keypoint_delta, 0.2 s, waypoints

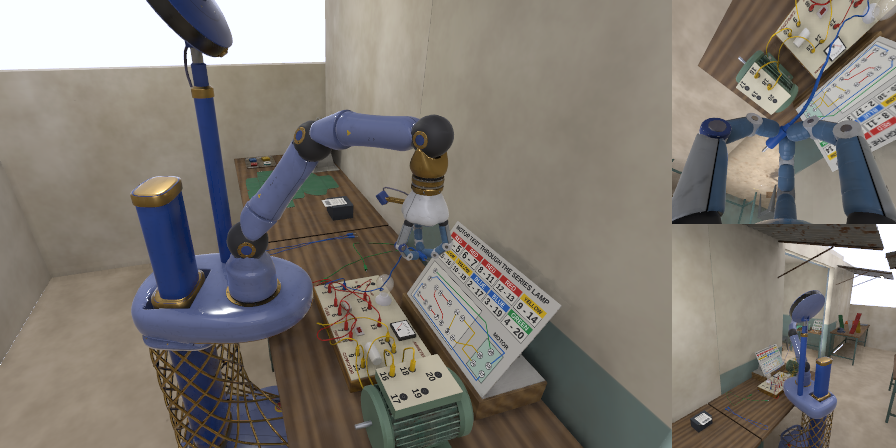R 178 437 661, 3 100 -2, 86 -1 50, 7, tips 0 -14 133, 8 7 132, -6 8 131. Base. Camera 909, 0 48 88, 100 -1 0

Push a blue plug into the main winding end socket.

R499502495507501503495501495t500507496i495494496m502495497
